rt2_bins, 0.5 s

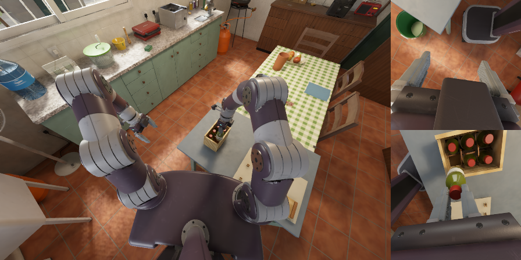R 454 -109 271, -1 -1 -100, 86 -52 0, 23. L 361 301 306, -5 -40 -92, -99 14 0, 94. Base. Camera 12 9 953, 52 6 -85, 11 -99 0

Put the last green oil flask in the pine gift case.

0 132 136 128 128 128 128 254 128 128 128 128 128 128 0 128 128 128
